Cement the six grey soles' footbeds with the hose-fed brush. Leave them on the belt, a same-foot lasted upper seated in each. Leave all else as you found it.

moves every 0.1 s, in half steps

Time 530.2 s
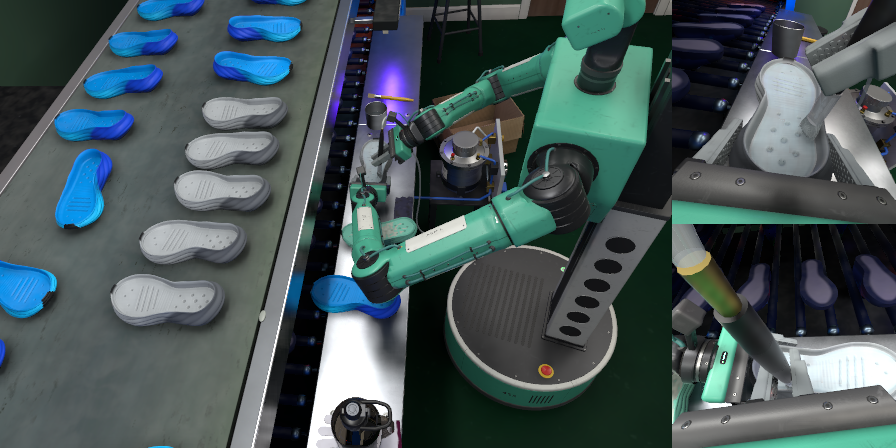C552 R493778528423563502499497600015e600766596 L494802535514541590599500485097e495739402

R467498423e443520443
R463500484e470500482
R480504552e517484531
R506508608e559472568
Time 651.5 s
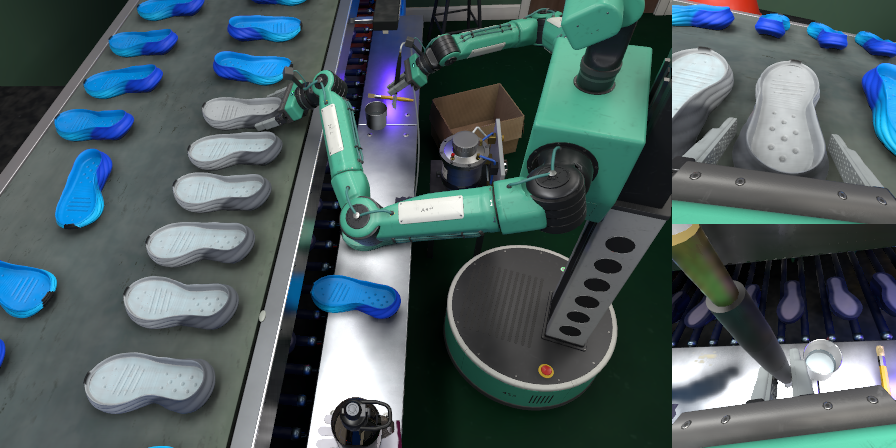C552 R510756589421561500499498600015e640734624 L421718525410541516518500598110e490724429

L492504499502502501460
L497500497500500500460
hold
hold
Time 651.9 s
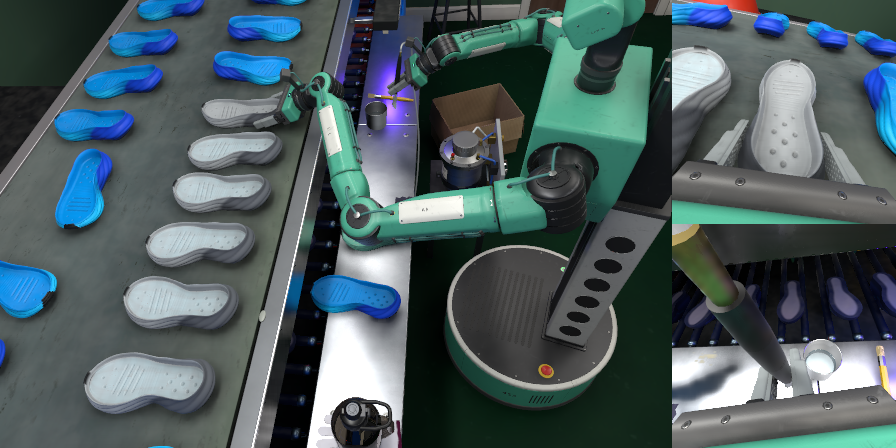C552 R510756589421561500499498600015e640734624 L419719525410541517518500598079e490724429

hold
hold
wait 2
L501498498502500501494
L503496497
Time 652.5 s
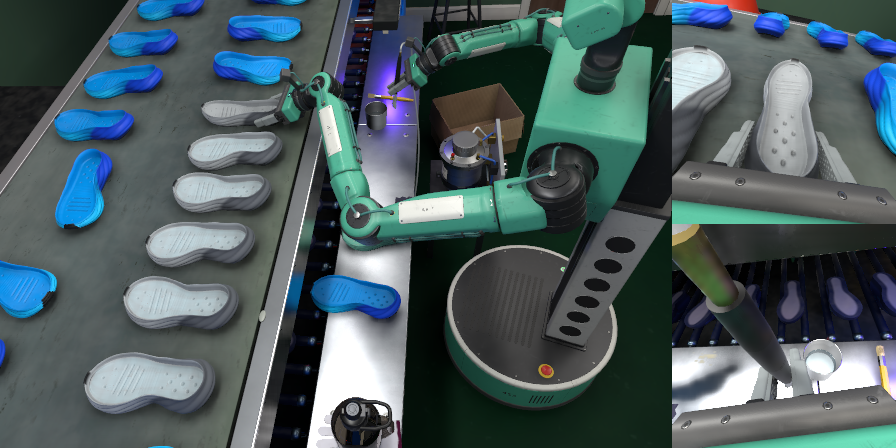C552 R510756589421561500499498600015e640734624 L419719525410541517518500598070e490724429

L514478496
L528458497503502503500
L551436500512504508500
L568428504523508512500
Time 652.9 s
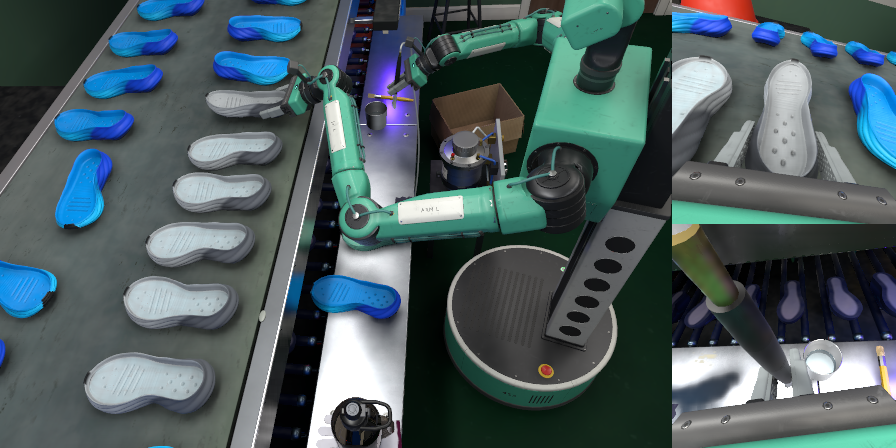C552 R510756589421561500499498600015e640734624 L427710525410537521521495598069e489722428

L583422509534512518500
L593422512541514522500
L603432513544520525500
L607448513542526527500
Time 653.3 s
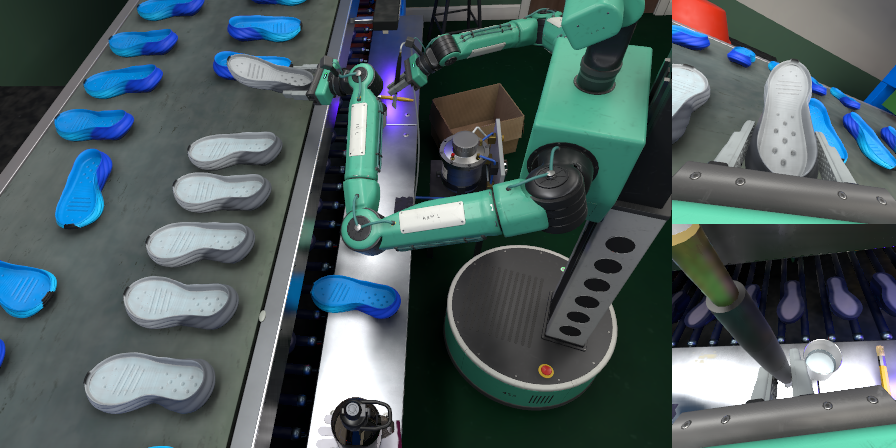C552 R510756589421561500499498600015e640734624 L447695529410514540535472589069e490727424

L606480506531532527500
L602512503520538528500e522562442
L600548498507544530500
L599574495498550531500
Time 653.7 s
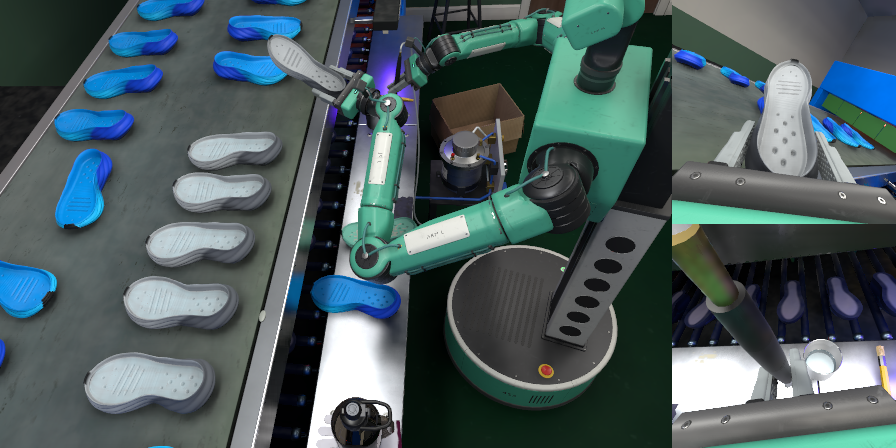C552 R510756589421561500499498600015e640734624 L468700529424492565564472572069e494739412

L597590493494552532500
L597598493489552532500
L596604492487552532500
L591606493486552529500
